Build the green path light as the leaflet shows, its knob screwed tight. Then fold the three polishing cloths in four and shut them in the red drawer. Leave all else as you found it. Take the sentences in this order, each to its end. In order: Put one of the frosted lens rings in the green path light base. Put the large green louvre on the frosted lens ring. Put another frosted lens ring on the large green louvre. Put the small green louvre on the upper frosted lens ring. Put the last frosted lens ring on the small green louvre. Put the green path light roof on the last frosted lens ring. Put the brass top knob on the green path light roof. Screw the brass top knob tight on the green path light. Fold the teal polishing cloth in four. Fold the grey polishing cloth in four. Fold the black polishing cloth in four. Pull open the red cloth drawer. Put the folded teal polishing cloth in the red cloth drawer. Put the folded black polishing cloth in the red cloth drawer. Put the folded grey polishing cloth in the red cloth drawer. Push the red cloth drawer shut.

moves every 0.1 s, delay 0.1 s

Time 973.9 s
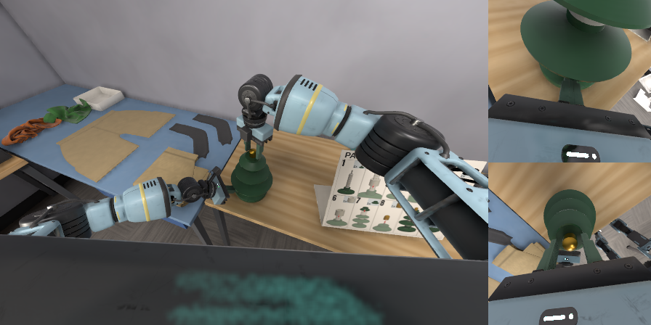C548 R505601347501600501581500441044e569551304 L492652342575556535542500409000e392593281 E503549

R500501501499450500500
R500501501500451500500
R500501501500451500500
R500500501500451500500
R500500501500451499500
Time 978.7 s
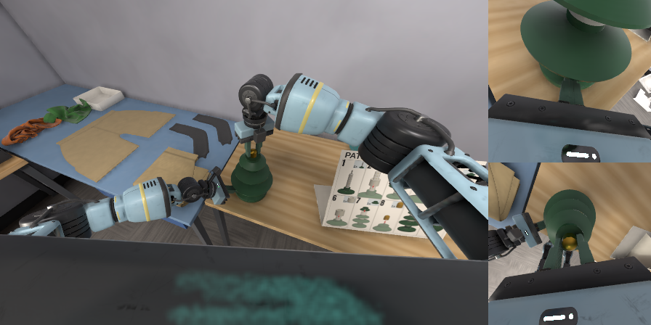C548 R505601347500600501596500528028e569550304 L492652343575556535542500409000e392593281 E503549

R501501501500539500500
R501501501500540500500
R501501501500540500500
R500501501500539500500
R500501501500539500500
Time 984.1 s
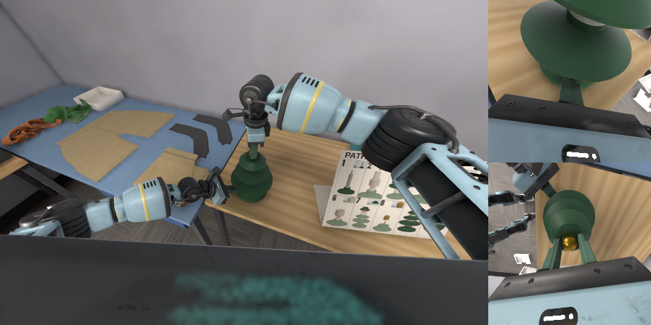C548 R505602347499600501495499600031e570548304 L492652343575556535542500409000e392593281 E503549

hold
R500500501500500500497
hold
R500501501500500500497
hold
R500501501500500500497
hold
hold
R500501501500500500497
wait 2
R500501501500509500500
R500501501500525500500
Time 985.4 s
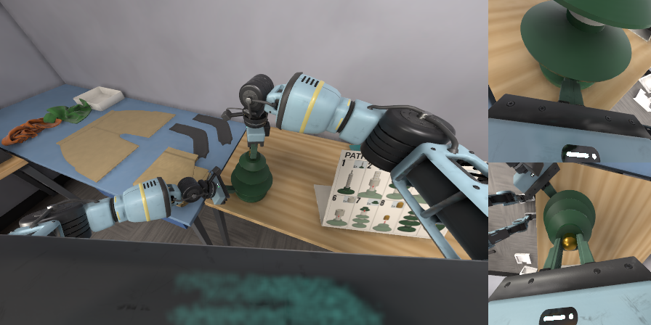C548 R505601347499600501497499600028e570548304 L492652343575556535542500409000e392593281 E503549

R500501501500535500500
R500501501500539500500
R500501501500540500500
R500501501500539501500
R501501501500539501500
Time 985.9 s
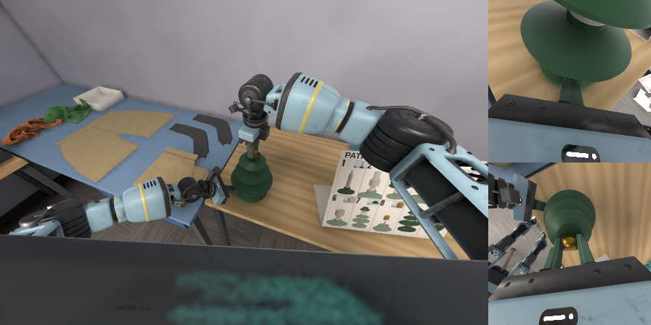C548 R505602347500600501560499580028e570549304 L492652343575556535542500409000e392593281 E503549

R501501501500540500500
R501501501500540500500
R500501501500540500500
R500501501500539500500
R500501501500539500500
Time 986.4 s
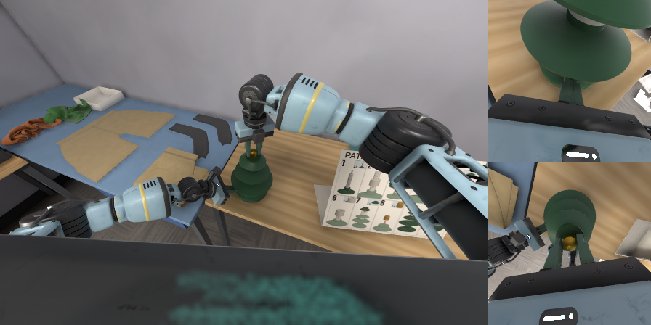C548 R505602347500600501598500518028e569550304 L492652343575556535542500409000e392593281 E503549

R501501501500540500497
R501501501500540500500
R501501501500539500500
R500501501500539500500
R500501501500540500500
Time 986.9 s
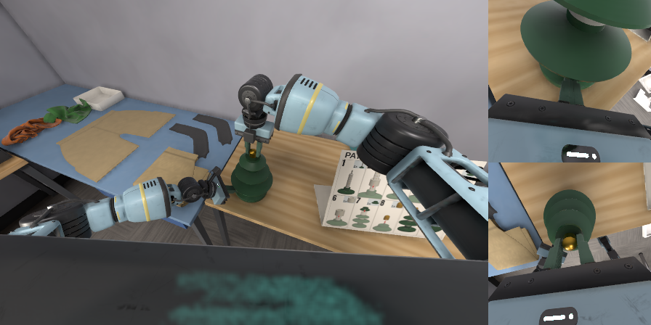C548 R505602347501600501584499446027e569551304 L492652343575556535542500409000e392593281 E503549

R500501501500540501500
R500501501500539501500
R500501501500539500500
R500501501500540500500
R500501501500531500500
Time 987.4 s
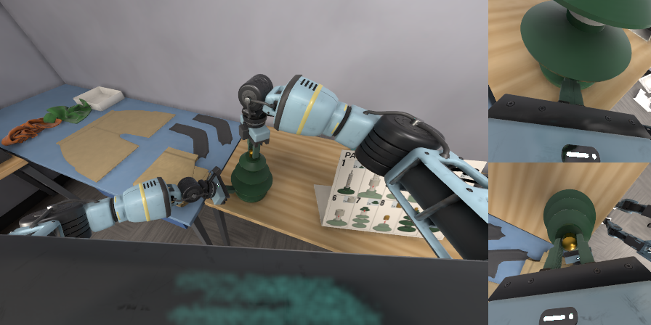C548 R505602347501600500525500403027e569552304 L492652343575556535542500409000e392593281 E503549

R500501501500514500497
R500501501500503500500
hold
hold
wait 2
R500501501500500500516
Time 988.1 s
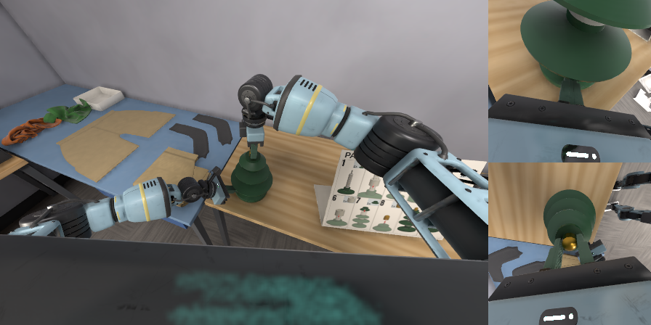C548 R505602347501600500505500400027e568552304 L492652343575556535542500409000e392593281 E503549

hold
hold
hold
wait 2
R500500501500489500500
R501500501500469500500
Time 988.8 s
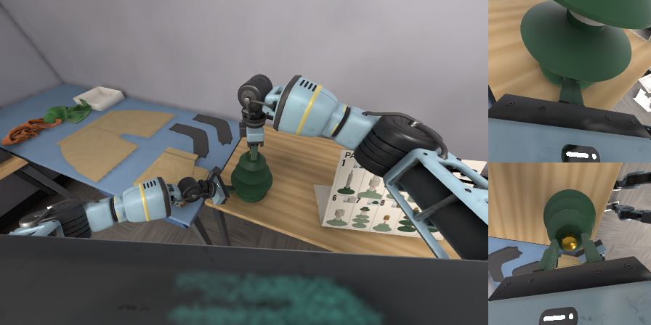C548 R505602347501600500512500401043e569552304 L492651343575556535542500409000e392593281 E503549

R501500501500455500500
R500501502500451499500
R500501502500451499500
R500501501499451500500
R500501501499451500500
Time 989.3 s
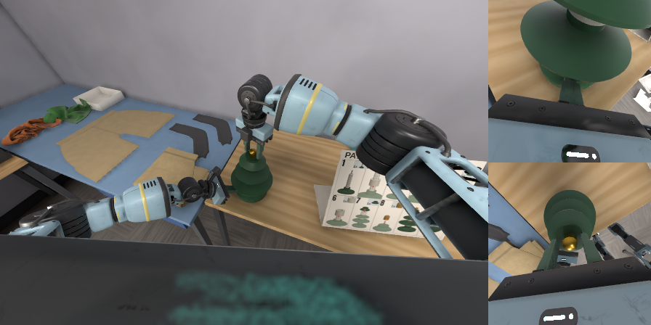C548 R505602347501600501585500447043e569550304 L492652343575556535542500409000e392593281 E503549

R500501501500450500500
R500500501500450500500
R501500501500451500500
R501501501500451500500
R500501501500450499500
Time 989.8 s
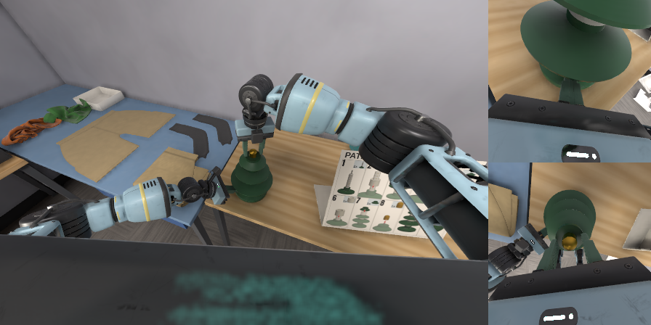C548 R505602347500600501593500536043e570549304 L492652343575556535542500409000e392593281 E503549

R500500501500450499500
R500500501500451500500
R500501501500451500500
R499501501500451500500
R499501501499451500500
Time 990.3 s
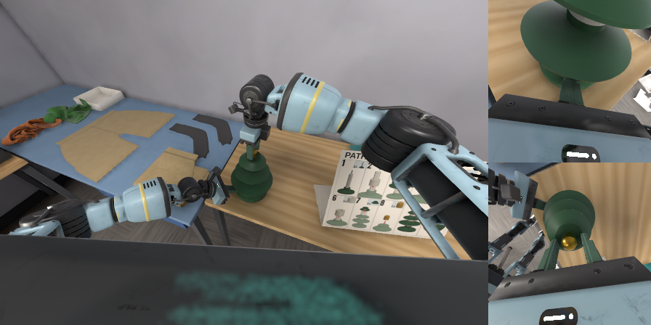C548 R505602347499600501526499596043e570548304 L492652343575556535542500409000e392593281 E503549

R500501501499465500500
R501501501500485500500
R501500501
R500500501
hold
hold
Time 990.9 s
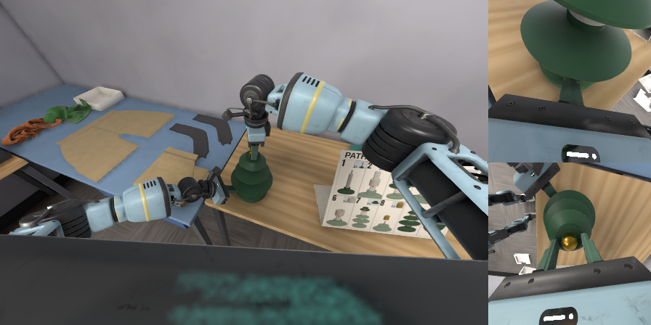C548 R505602347499600501495499600043e570548304 L492652343575556535542500409000e392593281 E503549

R500501501500500500497
hold
R500501501500500500497
hold
R500501501500500500497
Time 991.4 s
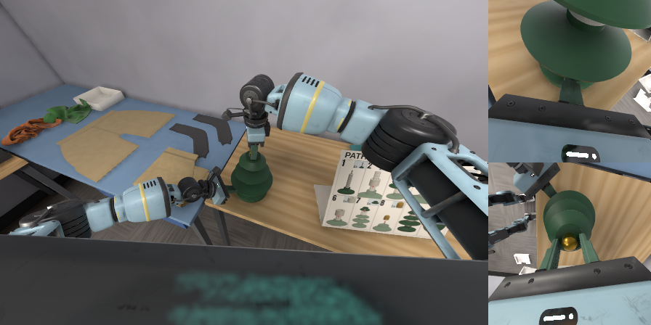C548 R505602347499600501495499600037e570548304 L492652343575556535542500409000e392593281 E503549

hold
R501500501500500500497
hold
R500500501500500500497
hold
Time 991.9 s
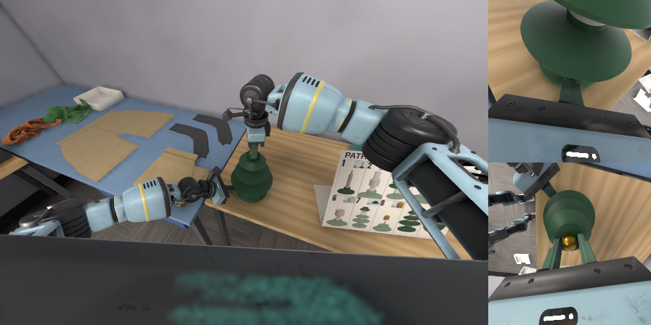C548 R505602347499600501495499600028e570548304 L492652343575556535542500409000e392593281 E503549

R500501501499500500497
hold
R500501501500500500497
hold
R500501501500500500497
hold
R501501501500500500497
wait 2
R500501501500505500500
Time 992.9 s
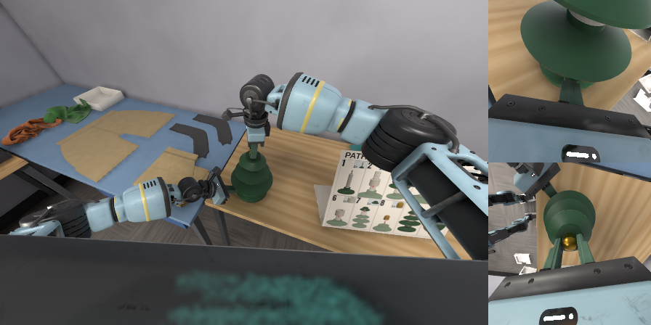C548 R505602347499600501495499600027e570548304 L492652343575556535542500409000e393593281 E503549

R500501501500520500500
R500501501500534500500
R501501501500539500500
R501501501500539500500
R501501501500539500500
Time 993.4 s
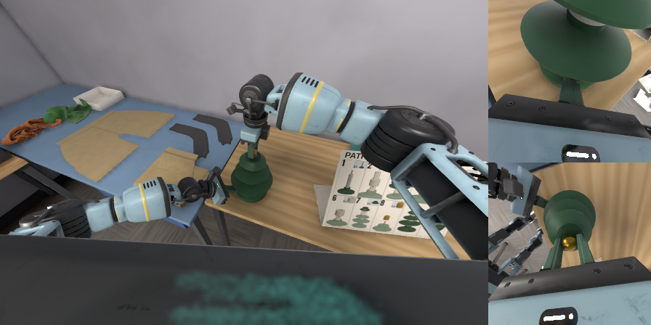C548 R505602347499600501550499587027e570548304 L492651342575556535542500409000e392593281 E503549

R500501501500540500500
R500501501500540500500
R500501501500539500497
R500501501500539501500
R501501501500540501500
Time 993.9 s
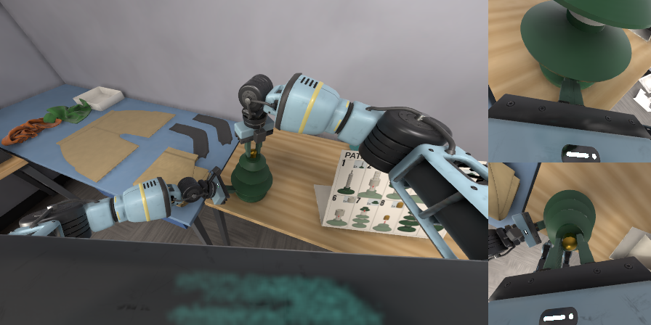C548 R505602347500600501595500530027e570549304 L492652343575556535542500409000e392593281 E503549

R501501501500540500500
R501501501500539500500
R500501501500539500497
R500501501500540500500
R500501501500540500497
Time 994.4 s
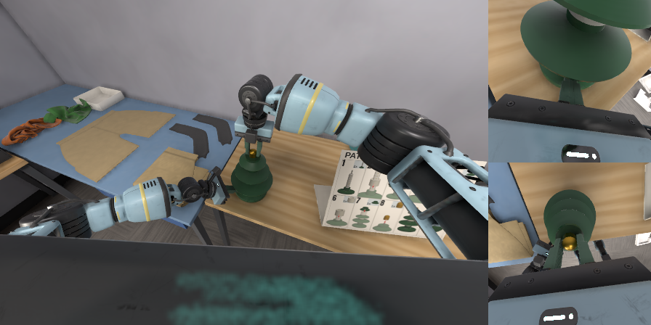C548 R505602347501600501590500457027e569550304 L492652343575556535542500409000e392593281 E503549

R500501501500539500500
R500501501500539500497
R500501501500540500500
R500501501500540501500
R500501501500539501500
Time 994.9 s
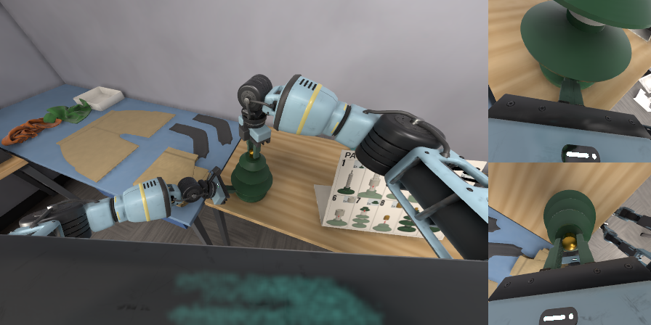C548 R505602347501600500536500407027e569551304 L492651343575556535542500409000e392593281 E503549

R501501501500534500500
R501501501500520500497
R500501501500507500497
R500501501500501500497
R500501501500499500497
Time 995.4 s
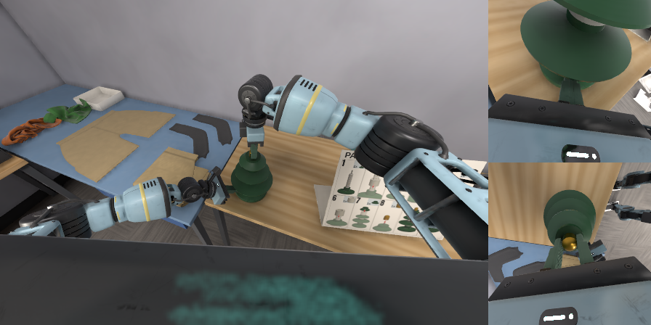C548 R505602347501600500504500400027e569552304 L492652343575556535542500409000e392593281 E503549

hold
R500501501500500500497
hold
hold
R500501501500500500516
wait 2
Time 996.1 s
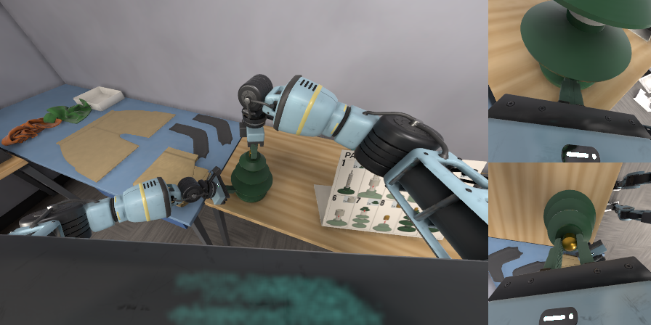C548 R505602347501600500505500400034e569552304 L492652343575556535542500409000e392593281 E503549

hold
hold
hold
R500500501500494500500
R500500501500475500500
R501500501500458500500
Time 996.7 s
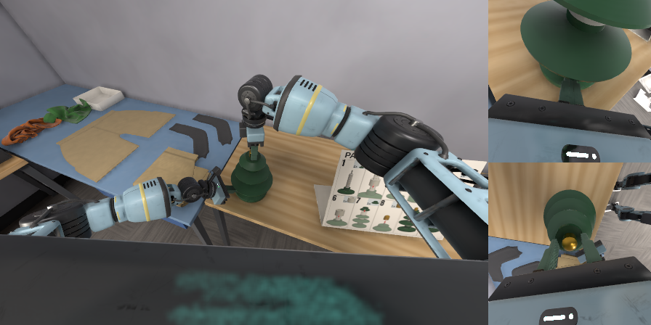C548 R505602347501600500513500401043e569551304 L492651343575556535542500409000e392593281 E503549

R501501501500452500500
R500501502500451499500
R500501502500451499500
R500501501499451500500
R500501501499450500500
